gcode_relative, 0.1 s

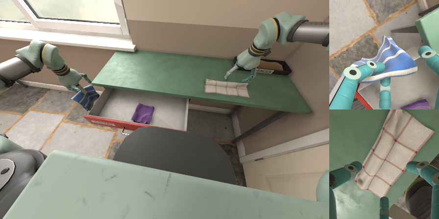R 639 -280 850, 21 -1 -98, -98 0 -21, 84, tips 0 -49 147, 43 25 147, -43 25 147. L 443 546 781, 12 8 -99, 99 -1 12, 42, tips 0 70 146, 9 -2 145, -8 -2 145. Base. Head 10 56. Camera 95 14 1243, 55 10 -83, 17 -98 0

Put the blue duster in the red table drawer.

T1 G91 G1 X0.0 Y0.0 Z0.0 A0.0 B0.0 C0.0 S84.1
T2 G91 G1 X-0.1 Y-7.5 Z-3.4 A1.4 B-0.2 C0.0 S27.0
